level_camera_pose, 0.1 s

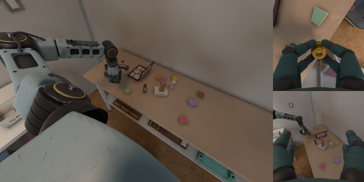R 392 148 106, -55 17 82, 84 11 54, 112, tips 19 -66 131, 19 66 131, -19 66 131, -19 -66 131. L -133 502 456, 0 100 0, -14 0 -99, 9, tips 19 13 130, 19 -12 130, -19 -14 131, -19 16 131. Base. Camera 621, 0 81 59, 100 0 0
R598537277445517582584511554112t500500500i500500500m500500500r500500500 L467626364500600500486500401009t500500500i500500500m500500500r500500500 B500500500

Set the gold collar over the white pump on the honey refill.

L467617364500600500486500401000t499495499i500511496m500511496r500488496
